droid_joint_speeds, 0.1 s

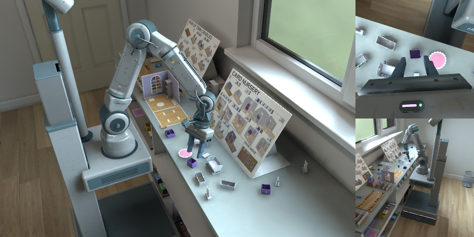R joints -1 20 -39 125 -3 49 124, 323 -238 785, -29 -10 -95, -35 94 1, 45. Torso joints 341. Base. Camera -110 -1229 1710, 29 77 -57, 92 -38 -5

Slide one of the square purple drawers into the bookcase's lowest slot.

[0.05, 0.15, 0.06, 0.06, 0.10, -0.19, -0.04, 0.59, 0.000, 0.000, 0.000, 0.00]
